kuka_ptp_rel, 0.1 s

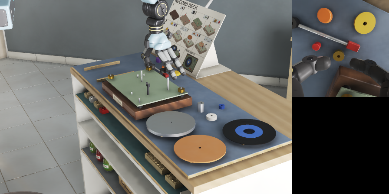R joints -7 65 8 92 -19 24 86, 731 161 42, 0 0 -100, 54 -84 0, 35, tips 0 -31 158, 30 122 159, 0 28 160, -30 124 157. Torso joints 753. Base. Camera 290 -1661 795, 19 89 -42, 97 -22 -4

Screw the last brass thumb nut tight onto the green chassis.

PTP_REL {A1 -0.04, A2 0.19, A3 -0.05, A4 -0.06, A5 0.00, A6 -0.12, A7 0.00}
GRIP(35.3)
